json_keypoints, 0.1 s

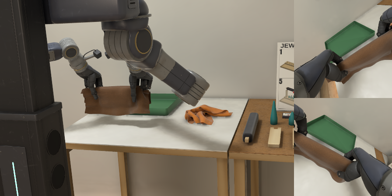R 553 -32 897, -3 13 -99, 100 -3 -4, 16, tips 15 24 125, 24 56 125, 4 55 127, -10 43 56, -22 42 51. L 559 140 898, -4 -13 -99, -100 4 4, 0, tips 16 -35 124, 24 -52 126, 6 -48 123, -10 -43 55, -22 -42 51. Base. Camera -935 -626 1281, 91 34 -24, 33 -94 -7
{"right": {"points": [557.4, -47.9, 1016.2, 535.3, -31.5, 898.0, 571.3, -32.5, 896.7], "thumb": [14.5, 24.3, 125.0], "index": [23.6, 56.3, 125.1], "middle": [4.4, 54.6, 126.9], "ring": [-10.5, 43.4, 55.7], "little": [-22.0, 41.6, 51.1]}, "left": {"points": [564.2, 155.2, 1017.0, 548.9, 139.9, 898.6, 569.3, 139.1, 897.8], "thumb": [15.6, -34.6, 123.7], "index": [23.9, -52.1, 125.7], "middle": [5.8, -47.9, 123.3], "ring": [-10.3, -43.5, 55.5], "little": [-21.9, -41.5, 51.0]}, "base": [0.0, 0.0, 0.000]}

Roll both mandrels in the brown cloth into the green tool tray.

{"right": {"points": [557.3, -47.9, 1016.6, 542.4, -31.7, 898.2, 563.7, -32.3, 897.3], "thumb": [16.8, 48.8, 118.2], "index": [21.8, 47.1, 121.6], "middle": [4.9, 41.5, 120.1], "ring": [-10.7, 43.7, 55.4], "little": [-21.5, 41.6, 51.1]}, "left": {"points": [563.6, 155.1, 1017.8, 548.7, 139.4, 899.4, 568.7, 138.6, 898.6], "thumb": [17.0, -51.9, 117.6], "index": [21.4, -42.1, 121.5], "middle": [5.4, -43.2, 120.4], "ring": [-10.8, -42.7, 55.5], "little": [-21.3, -40.8, 51.4]}, "base": [8.9, -3.8, 0.000]}
